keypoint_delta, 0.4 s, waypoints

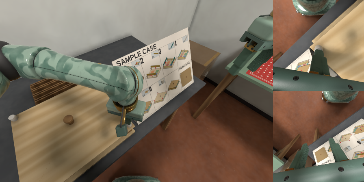R 291 210 243, 1 100 -1, -97 0 -24, 52. L -30 410 180, 0 100 -1, -96 0 28, 0. Base. Head 0 52. Camera 516, 0 79 62, 100 0 0

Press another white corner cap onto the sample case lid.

R500500500 L500502500495501501504501498 B500500500
